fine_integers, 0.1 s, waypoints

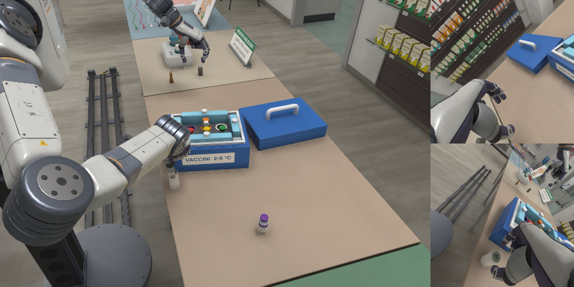R 355 -197 82, 0 0 -100, 20 98 0, 26, tips 15 18 124, 15 76 125, 6 44 74, -10 40 66, -22 39 59. L 519 233 193, 0 0 -100, -98 19 0, 52, tips 15 -13 125, 24 -80 125, 6 -80 125, -10 -40 66, -21 -39 59. Base. Camera 295 -889 728, 20 75 -64, 96 -27 -1
35474,-19704,8170,3082,31233,-2,2640,1493,1821,12404,1519,7556,12534,646,4365,7426,-975,4002,6580,-2153,3878,5931,51949,23330,19322,20037,-24169,-12,5181,1455,-1327,12452,2393,-8003,12521,649,-8013,12519,-969,-4007,6584,-2113,-3909,5924,0,0,0

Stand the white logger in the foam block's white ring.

35445,-19687,6293,3103,31323,10,1853,1500,2307,12405,1474,6820,12536,584,4328,7274,-982,3996,6545,-2086,3967,5878,51972,23370,19312,20035,-24169,-14,5226,1462,-1338,12454,2393,-8037,12518,655,-8095,12512,-971,-4022,6497,-2165,-4003,5793,1,35,1
